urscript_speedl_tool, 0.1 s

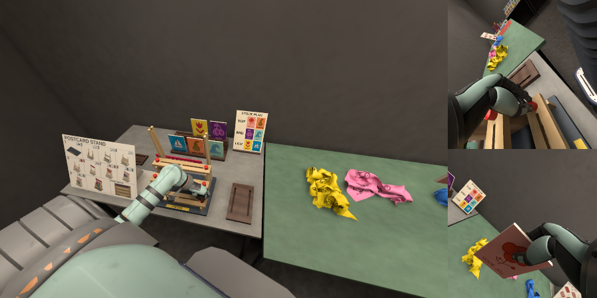R 504 168 166, 3 99 16, 23 -17 96, 3, tips 13 31 105, 21 46 106, 6 47 106. L -104 648 332, 1 100 2, -100 1 2, 2, tips 13 -30 104, 21 -43 105, 5 -47 105. Base. Head 28 44. Camera 747, 0 70 71, 100 0 0

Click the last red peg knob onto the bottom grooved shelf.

speedl(in_tool([0.004, 0.007, 0.002, 0.00, 0.00, 0.00]), a=5) # right
rq_move(255) # right
set_thumb([0.000, 0.000, 0.000]) # right
set_index([0.000, 0.000, 0.000]) # right
set_middle([0.000, 0.000, 0.000]) # right
speedl(in_tool([-0.006, 0.000, -0.005, 0.00, 0.00, 0.00]), a=5) # left
rq_move(255) # left
set_thumb([0.000, 0.000, 0.000]) # left
set_index([0.000, 0.000, 0.000]) # left
set_middle([0.000, 0.000, 0.000]) # left
set_base([0.000, 0.000, 0.00])
set_head([0.00, 0.00])
